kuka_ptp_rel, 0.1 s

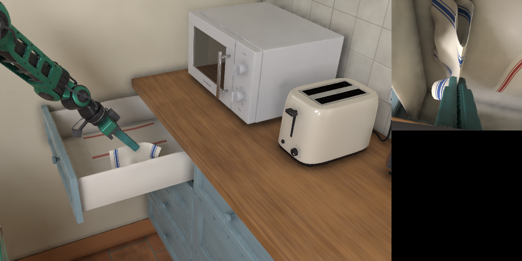R joints -50 30 -3 116 29 8 35, 812 277 823, 62 -6 -79, 0 100 -7, 2. Camera 446 -892 1641, 39 76 -53, 90 -45 2

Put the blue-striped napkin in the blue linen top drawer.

PTP_REL {A1 -1.03, A2 1.71, A3 0.03, A4 -2.02, A5 1.32, A6 1.50, A7 -0.36}
GRIP(0.3)
